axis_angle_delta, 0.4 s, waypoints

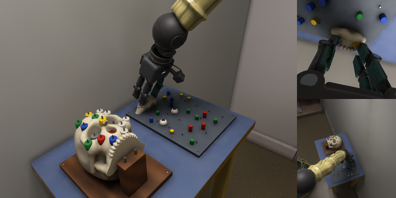R 737 -68 61, 41 8 -91, -21 98 0, 44. Camera 240 244 414, 71 -46 -54, -57 -82 -5

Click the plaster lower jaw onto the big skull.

position: -0.2 0.2 1.9; rotation: 0.93 -0.02 -0.37 0.1; gripper: 3.4
